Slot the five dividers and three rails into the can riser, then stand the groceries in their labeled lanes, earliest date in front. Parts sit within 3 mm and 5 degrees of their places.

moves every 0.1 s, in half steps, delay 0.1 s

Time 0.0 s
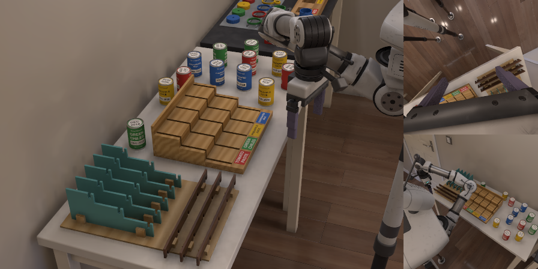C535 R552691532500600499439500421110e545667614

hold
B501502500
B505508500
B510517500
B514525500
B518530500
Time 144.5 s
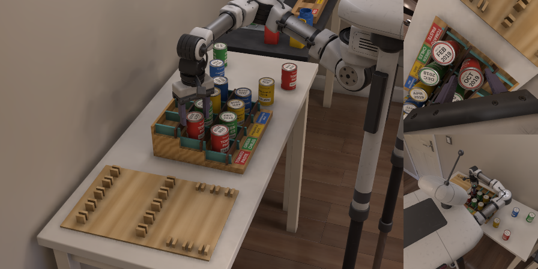C535 R486732604500600500413500452064e539678676

R538434544500498500500
R554456562500494500500
R564476574500494500500
R568488579501494497500
R568494579501494497500
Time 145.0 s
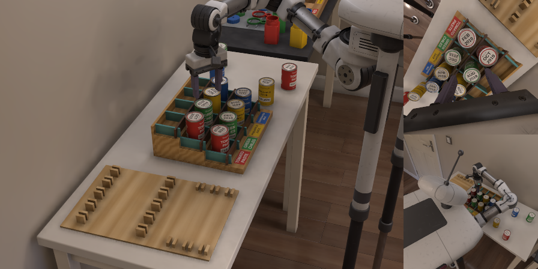C535 R498717617499600500414499449064e553672687

R568498579499494498500
R569500581499494498500
R567500581502494499500
R566502579502492499500
R568502579499492498500e605512533
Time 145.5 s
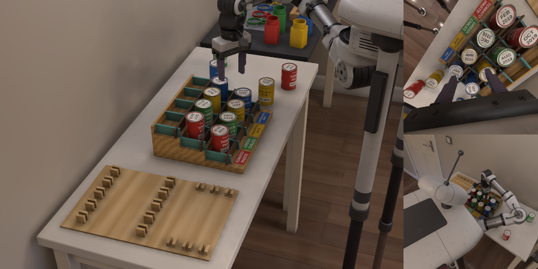C535 R516716639499600500417499444064e576677703

R568500579499494498500e617498523
R568500579500494500500e624492512
R566502579500492500500e621498504
R566506579501492497500e618496495
R565508577501494497500e614500488
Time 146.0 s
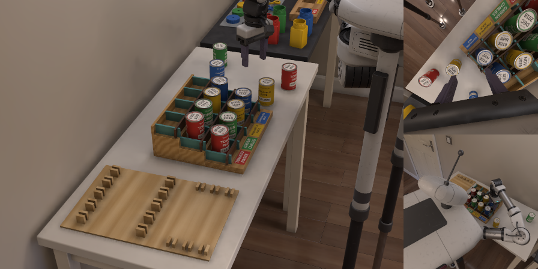C535 R535717660499600500421499438064e608679708

R565508577500494500500e613504480
R566512579500494500500e609506473
R566518579500494500500e602502464
R565526576500494500500e595508462
R562534572e579528470
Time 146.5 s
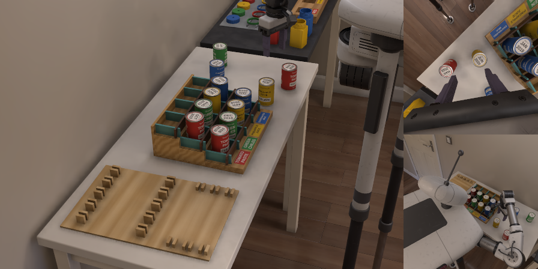C535 R552719680499600500425499434064e639680702

R555546566502496499500e562542477
R545560555501496497500
R531564536
R516556518500498500500
R504538505
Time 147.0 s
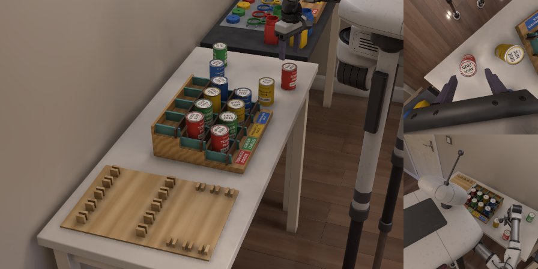C535 R567734698500600500427500431064e655690696

R500516500
hold
hold
R500522500
R500546500
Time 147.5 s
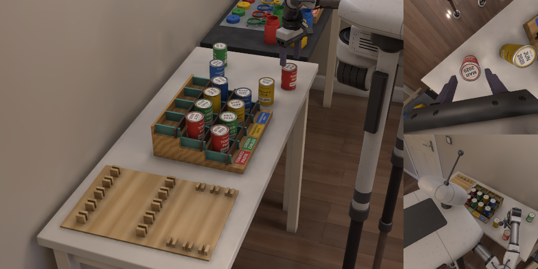C535 R568738698499600500428499431064e657693696

R501550502
R500542500
R500524500
hold
R500500500
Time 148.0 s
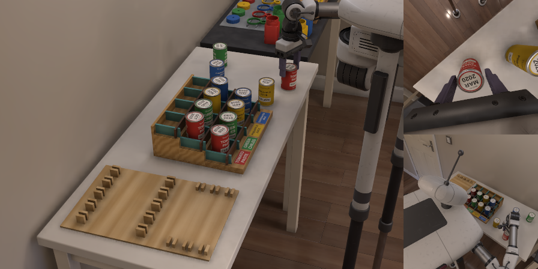C535 R568749698499600500428500431064e657699696

hold
R500500500500500500460
R500500500500500500460
R500500500500500500460
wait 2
R500500500500500500460
R500494500500500500490
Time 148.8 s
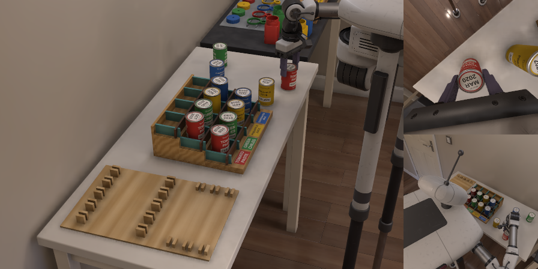C535 R568749698499600500428500431053e657699696

R497468499500500500490
R495438497500500500490
R488412489
R476402478
R461408464
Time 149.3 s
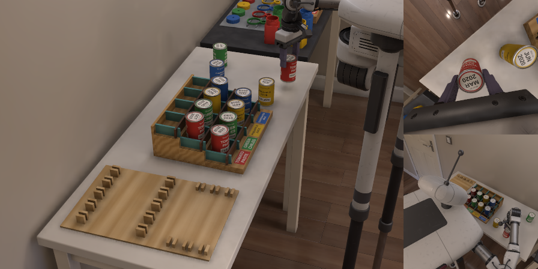C535 R566737697499600500428499431053e655693697

R446420452
R435434443
R429448437e419440516
R426460434e413440510
R422468431
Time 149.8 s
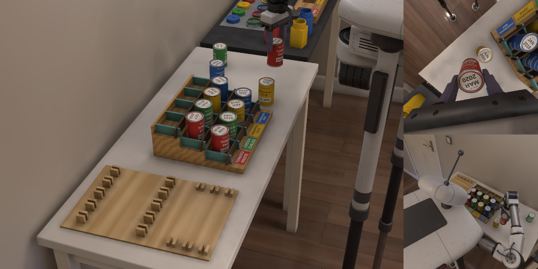C535 R551717684500600500428500431053e637676702

R420478429
R420484429e389486513
R420488429e385492508
R420492429e380498501
R419494428e378504494
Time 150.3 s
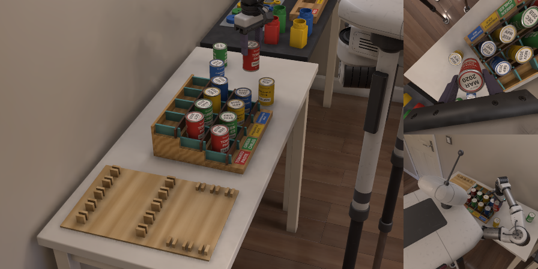C535 R532711667500600500428500431053e609667704

R419498428e384496481
R418498430e387502476
R419498428501500502500e385514470
R419500428e392506460
R419500428
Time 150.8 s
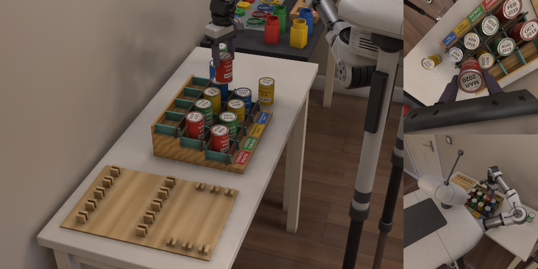C535 R509710647500600500428500431053e576668699

R419498428
R418502430
R416504431
R418506430
R421512431
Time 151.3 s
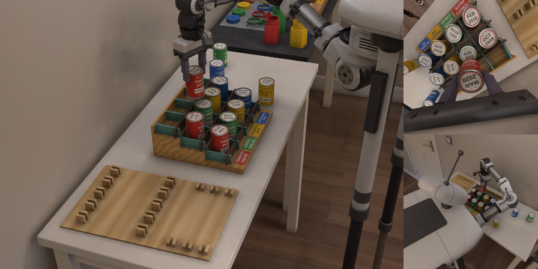C535 R484711625500600500428500431053e551668683

R429520437
R448528458
R470532478
R487522494
R496506499
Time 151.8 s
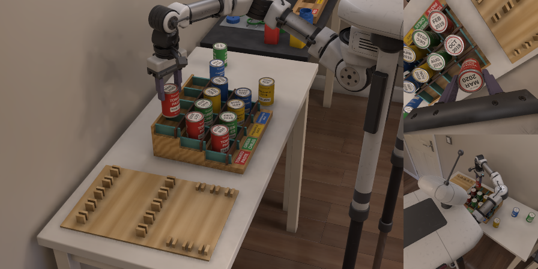C535 R468718611500600500428500431053e536672668

hold
hold
R503514501
R503530501
R500538500
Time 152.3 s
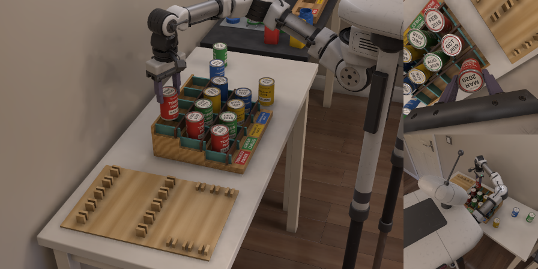C535 R468720611500600500428500431053e536673669

R500538500
R500530500
R501522502
hold
R500502500
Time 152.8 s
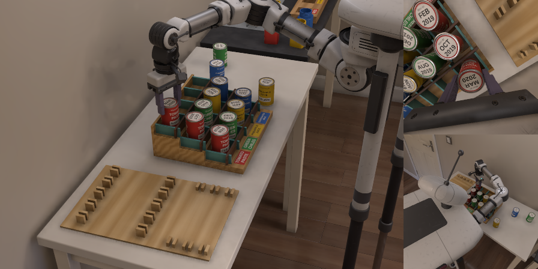C535 R468728611500600500428500431053e535677670

hold
hold
R500502500500500500511
hold
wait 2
R500500500
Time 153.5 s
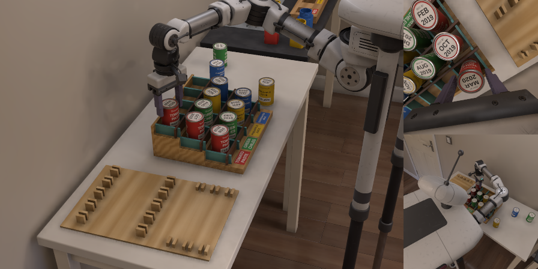C535 R468729611500600500428500431064e535677671

hold
R500482500
R500452500
R511428509
R531420524
R552428544
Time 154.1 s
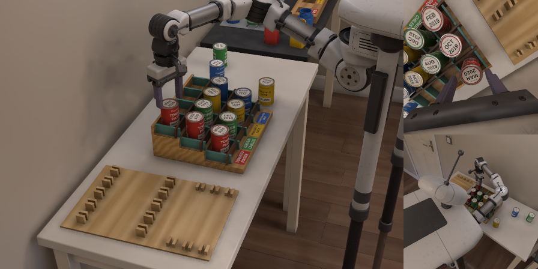C535 R469720612500600500428500431064e536673670

R569446557
R578466565e575474562
R581478568
R583486567
R586490569
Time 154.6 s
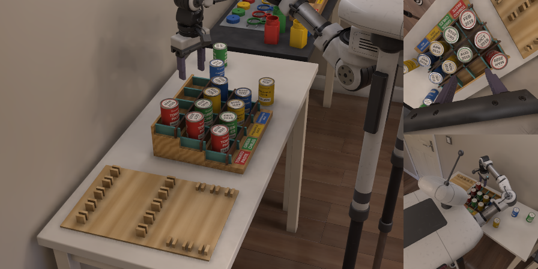C535 R485707625499600500428499431064e554665684

R586496571
R586498571
R584502569
R584506569
R584512569
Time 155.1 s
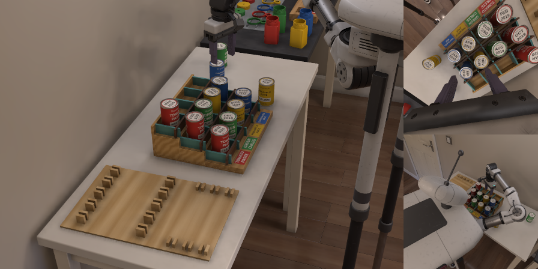C535 R510705646499600500428499431064e579668700

R584518569e601532532
R581528568e604538527
R578538565e610528514
R573552560e611522504
R566568552e601530500
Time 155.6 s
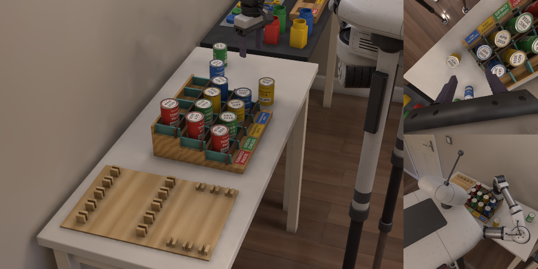C535 R533711664499600500428499431064e608677708

R550582543e586520493
R533590529e561520493
R520584515
R508566506
R501542502
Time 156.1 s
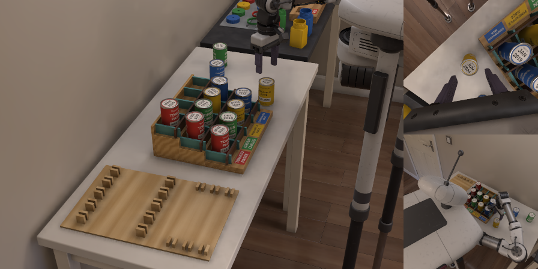C535 R545731673499600500428499431064e628684707

R500518500
hold
hold
R501522502
R501546502
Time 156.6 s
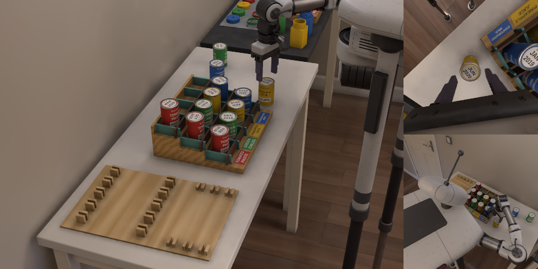C535 R545738674499600500428500431064e628687708

R500550500
R500542500
R500524500
hold
hold
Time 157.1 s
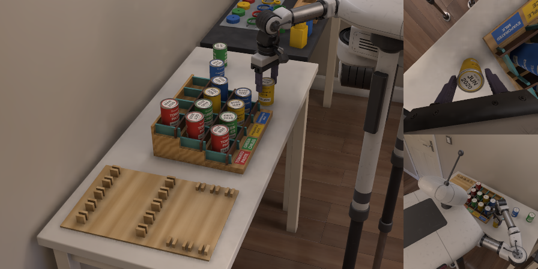C535 R545749674499600500428499431064e628692709

R500500500500500500460
R500500500500500500460
R500500500500500500460
hold
R500500500500500500490
R500500500500500500490
R500494500500500500490
R500470500
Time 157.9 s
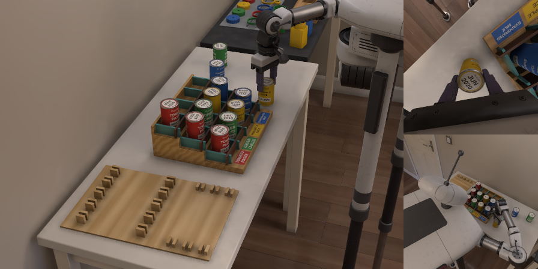C535 R545749674499600500428499431053e628692709

R497442499
R492418496
R487404494
R475402489
R463406483
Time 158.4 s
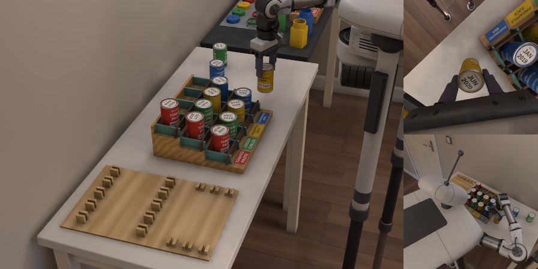C535 R544732673499600500428499431053e627684708

R448416477
R436430471e422442488
R423448464
R416462462
R411476460
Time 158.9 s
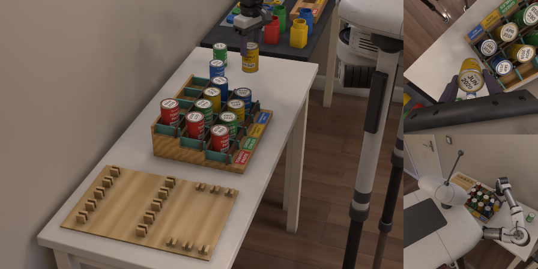C535 R529711667500600500428500431053e608670705

R407488459e389504488
R406496457e387514484
R407504459
R408506459
R408512459
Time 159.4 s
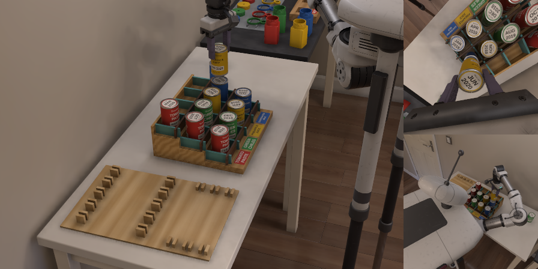C535 R503709655500600500428500431053e579668700

R414522461
R424530466
R449536479
R473538490
R491524499
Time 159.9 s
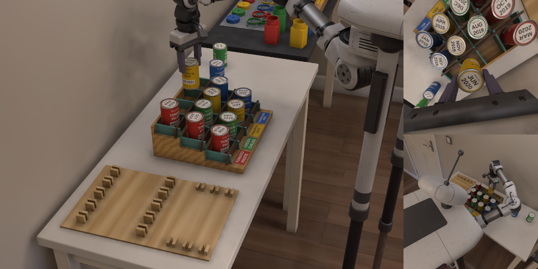C535 R482715646500600500428500431053e559671691

R498508501
hold
hold
R503514501
R503530501
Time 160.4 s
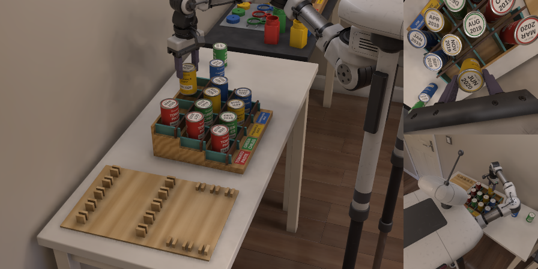C535 R481719646500600500428500431053e558672691

R500538500
R500538500
R500532500
R500522500
R500510500
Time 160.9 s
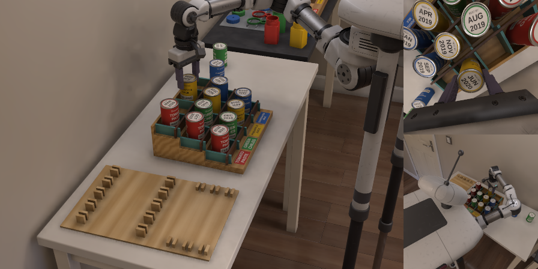C535 R481728646500600500428500431053e557676693

hold
hold
R500502500500500500511
hold
hold
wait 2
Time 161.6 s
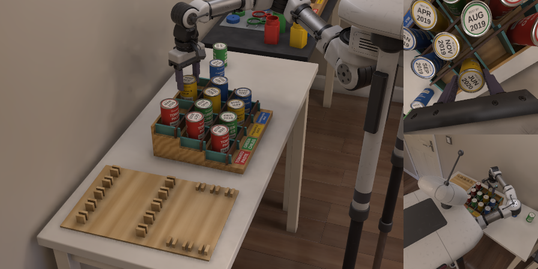C535 R481729646499600500428499431063e557677693

hold
R500486500
R500458500
R503432508
R509416522
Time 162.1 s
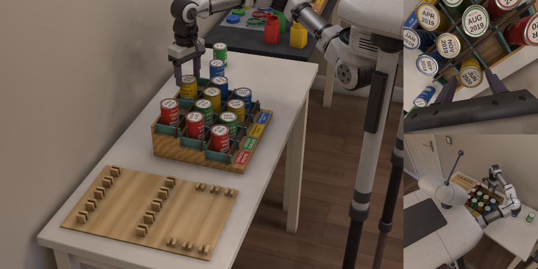C535 R481723646499600500428499431064e558675692

R518424547
R526448573
R532470591
R534484596
R536492596e555500526
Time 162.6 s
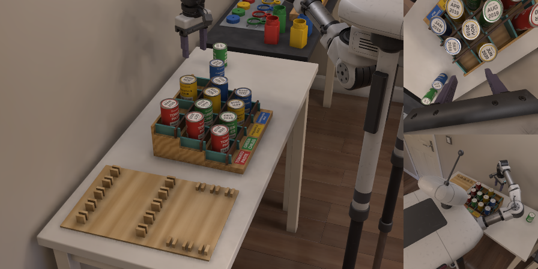C535 R488708663499600499428499431064e567670696

R536496596
R534502598
R534510598
R534524596
R532536591
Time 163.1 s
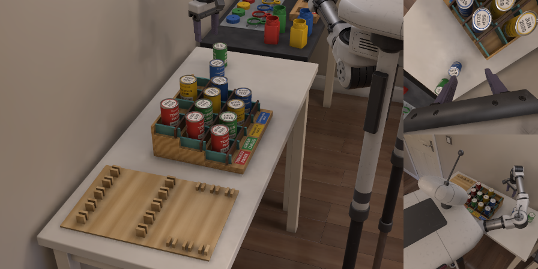C535 R498709690499600499428499431064e582672703

R529552581
R524568568
R519582551
R511590532
R506582517
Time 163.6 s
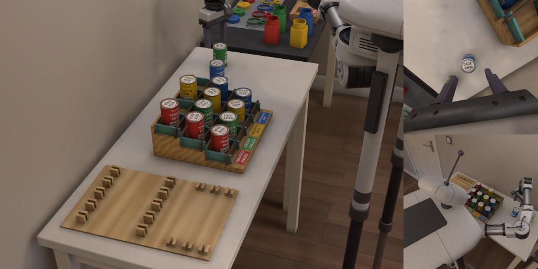C535 R504727708499600500428499431064e592682709

R502564506
R500540500
hold
R500502500
hold
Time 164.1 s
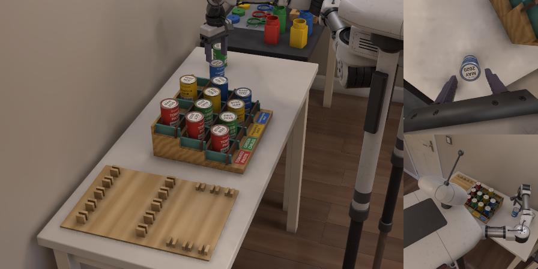C535 R505739710499600500428499431064e594690711

hold
R500522500
R500544500
R501552502
R500544500
R500524500
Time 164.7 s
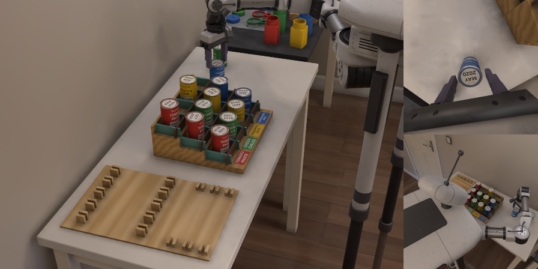C535 R505746710499600500428499431064e595693711

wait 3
R500500500500500500460
R500500500500500500460
R500500500500500500460
hold
hold
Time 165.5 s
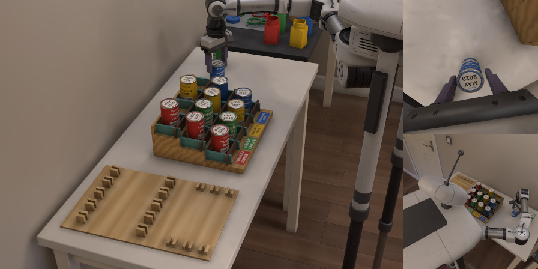C535 R505749710499600500428499431060e595695711

R500500500500500500460
R500500500500500500490
R500500500500500500490
R500484500500500500490
R499454498
R497424492
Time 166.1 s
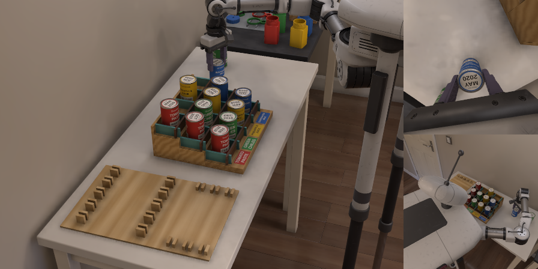C535 R505748710499600500428499431053e595694711

R494404483500502500500
R487402468500506500500
R481412447502508499500
R475432430502510499500
R469452413500514500500
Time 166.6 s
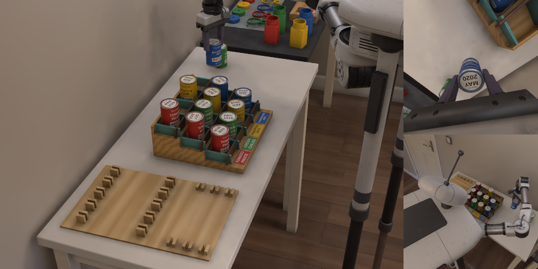C535 R502723701500600500425500434053e591682708

R467472406498516501500
R466488402500518500500
R466498402500516500500
R466500404500516500500
R471500417498514501500
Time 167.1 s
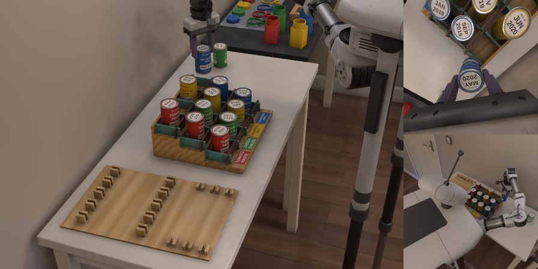C535 R492718675500600500416500446053e578675703

R477498438498508501500
R487498462500504500500
R494498483500502500500
hold
hold
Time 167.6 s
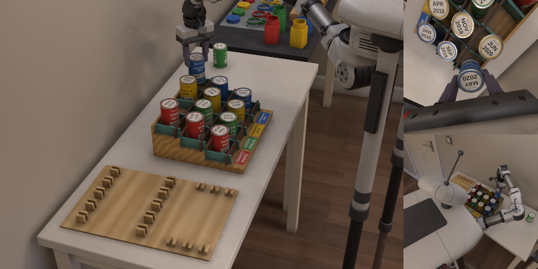C535 R488718663500600500412500452053e569673698

R501514502e505500503
R503530501
R501538502
R500538500
R500532500
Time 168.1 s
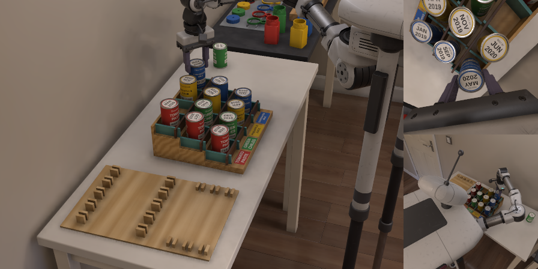C535 R488725663500600500413500452053e569675699

R500522500
R501512502
hold
R500502500
hold
R500502500500500500511
hold
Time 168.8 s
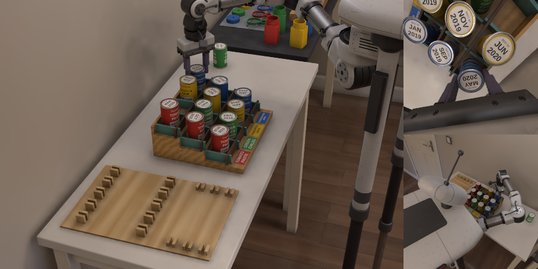C535 R488729663499600500413499452053e569677700

hold
hold
hold
hold
R500494500
R500470500
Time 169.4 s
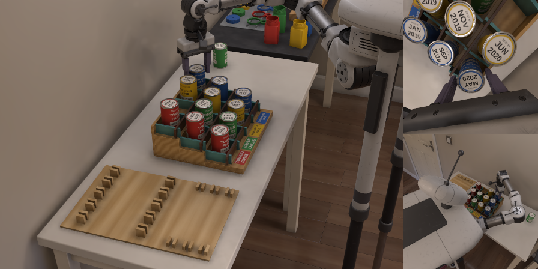C535 R488729663499600500413499451064e570678700

R502444506
R509436535500498500500
R518444568500494500500
R524464591500492500500
R525480601500492500500
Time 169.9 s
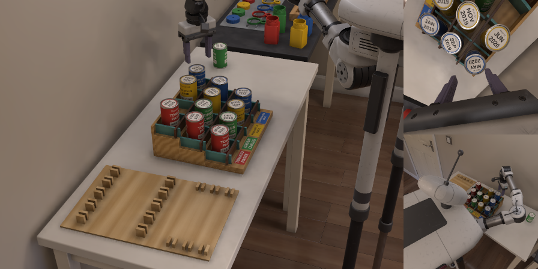C535 R490716670499600500414499450064e574673700

R526490603499490498500
R526494603500490500500
R526498605502490499500
R526500605502488499500
R526504603500488500500
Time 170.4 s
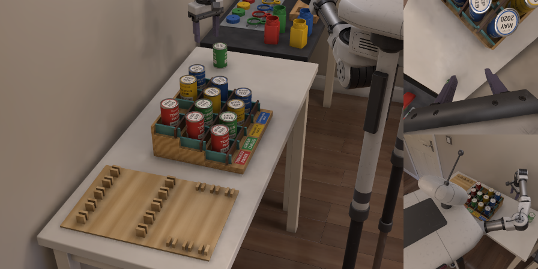C535 R497713699500600499418499442064e584676705

R526508603500490500500
R526516603502490499500
R525524601502490499500
R523540596502492499500
R521554588502494499500
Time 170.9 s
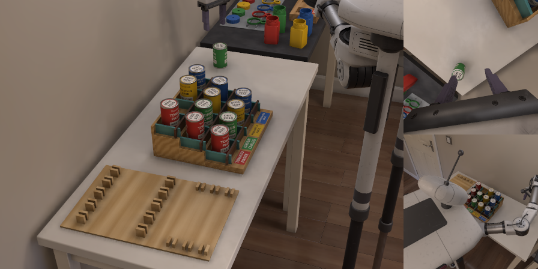C535 R505717727500600499425500434064e589680707

R516570568501494502500
R512580544
R506572523
R501554508502500499500
R500528500
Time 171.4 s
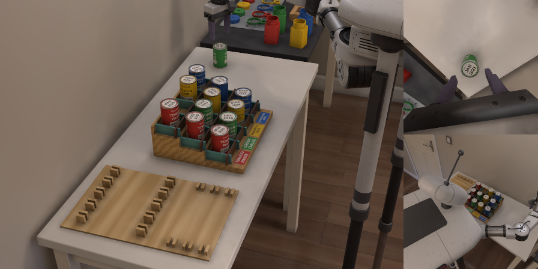C535 R509735743500600499428499431064e591690710

hold
R500500500
hold
R500504500
R500524500
